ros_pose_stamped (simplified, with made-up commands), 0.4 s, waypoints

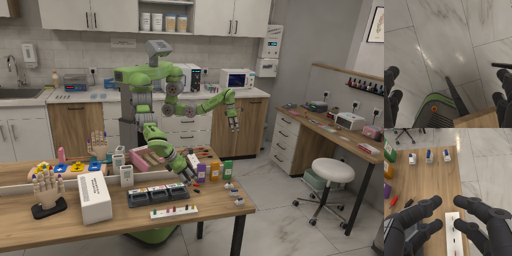R 623 -517 184, 46 43 -78, 65 -76 -3, 14, tips 19 -15 147, 18 15 147, -18 15 147, -18 -16 146. L 541 287 140, 27 2 -96, 45 -89 11, 126, tips 18 74 147, 18 -74 147, -18 -74 147, -18 74 147. Base. Camera 1063 -1410 836, -42 82 -38, 88 47 5
right_pose: {position: {x: 0.6228, y: -0.5174, z: 0.1841}, orientation: {x: -0.886, y: -0.324, z: -0.306, w: 0.129}}
right_gripper: {position: 0.0144}
right_thumb: {thumb_x: 0.0187, thumb_y: -0.0151, thumb_z: 0.1470}
right_index: {index_x: 0.0184, index_y: 0.0152, index_z: 0.1467}
right_middle: {middle_x: -0.0184, middle_y: 0.0154, middle_z: 0.1465}
right_ring: {ring_x: -0.0184, ring_y: -0.0155, ring_z: 0.1464}
left_pose: {position: {x: 0.5409, y: 0.2871, z: 0.1399}, orientation: {x: 0.963, y: 0.235, z: 0.133, w: 0.023}}
left_gripper: {position: 0.1261}
left_thumb: {thumb_x: 0.0184, thumb_y: 0.0740, thumb_z: 0.1466}
left_index: {index_x: 0.0184, index_y: -0.0741, index_z: 0.1465}
left_middle: {middle_x: -0.0184, middle_y: -0.0741, middle_z: 0.1465}
left_ring: {ring_x: -0.0184, ring_y: 0.0741, ring_z: 0.1465}
base: {forward: 0.0000, left: 0.0000, turn_left: 0.000}

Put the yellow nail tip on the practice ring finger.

right_pose: {position: {x: 0.6236, y: -0.5218, z: 0.1812}, orientation: {x: -0.886, y: -0.323, z: -0.306, w: 0.131}}
right_gripper: {position: 0.0143}
right_index: {index_x: 0.0184, index_y: 0.0153, index_z: 0.1469}
right_middle: {middle_x: -0.0184, middle_y: 0.0156, middle_z: 0.1466}
right_ring: {ring_x: -0.0184, ring_y: -0.0149, ring_z: 0.1464}
left_pose: {position: {x: 0.5415, y: 0.2832, z: 0.1408}, orientation: {x: 0.963, y: 0.235, z: 0.133, w: 0.021}}
base: {forward: 0.0016, left: -0.0098, turn_left: 0.014}
